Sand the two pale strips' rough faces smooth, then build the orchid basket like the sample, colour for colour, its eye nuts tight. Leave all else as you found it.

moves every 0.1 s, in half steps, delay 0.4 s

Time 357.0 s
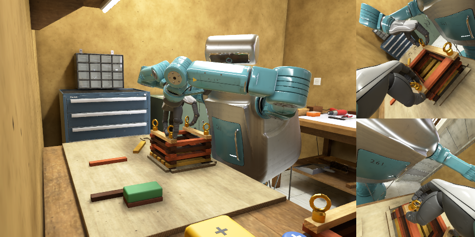C511 R509550505500600500593500464033t515523624i521572625m504571625e463510577 L497550456500600499542499409032t515476624i521429625m504429625e571510411

R502500500502422502500t500509500i500491500m500491500e532496439 L495500505502422500500t500492500i500509500m500509500
R502502502502436502500t500512500i500488500m500488500 L493498505500436500500t500489500i500512500m500512500
R502500502500464502500t500506500i500493500m500495500 L496498501500462500500t500490500i500508500m500506500
Rt501504499i500498499m500499499 Lt500497500i500506500m500500499
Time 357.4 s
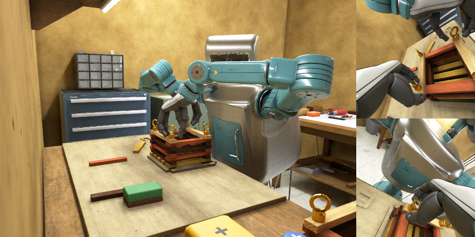C511 R510550504501600500594499533034t515523624i521572625m504571625e467514558 L498550458500600500591500457033t515477624i521429625m504429625e582503411

Rt501508497i500498498m500500498 Lt500497500i500500499
Rt501513495i499495497m500497498 Lt500499499i500503499m500504499
Ri499495498 Lt500494498i500506498m500506499
R502500500t501511497i500495499 Lt500494498i499507498
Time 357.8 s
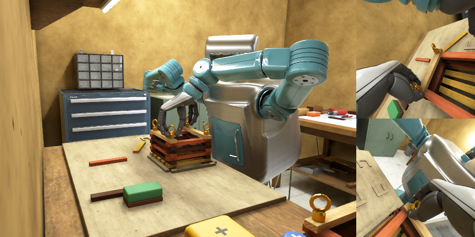C511 R510550504500600500570500571015t515531625i521561625m504561626e472514548 L497550458500600500600500501014t515467624i521439626m504438626e580496415

Ri500495499 Lt500493498
R502500500500508500500m500498500 L502500500500508500500t500491498i499507498
R500500500500530500500i499494499m500497500e489494520 L504500499500528500500t501490497i500508498m501504499
R500500500500552500500t501511497 L507500497500552500500t501489496i500509497m501505498
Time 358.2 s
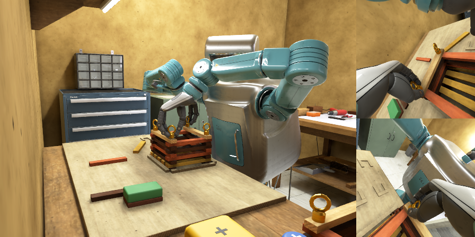C511 R510550504500600500570500571011t516534623i521560624m504560624e472514548 L497550458500600500600500502011t516466624i522440625m504439625e580496415

R500500500500570500500t501511497i500493498m501496499e474490554 L507500497500570500500t500489496
R500502500500580500500t501507498i500495498 L505500497500580500500
R500500500500586500500t501506498 L503500497500584500500t499491497
R502500500500586500500t501508498i499495498e476486579 L503500497500586498500e468530495
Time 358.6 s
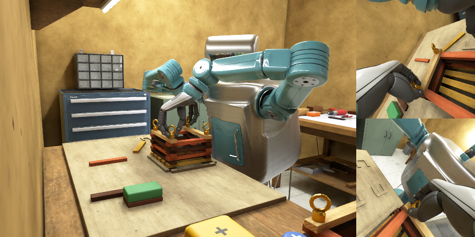C511 R510550504500600500576500565010t515534623i521559624m504560624e472513550 L497550458500600500600500493010t516465624i521441626m504440625e581497414

R502500500498586500500t501509498i499494498m500495498 L501500496500586498500
R500500500498584500500t502511497i499493498 L501500496500586500500
R500500500500584500500e500462576 L501500496502586500500e436516512
R502500500500586500500 L501500496500586498500
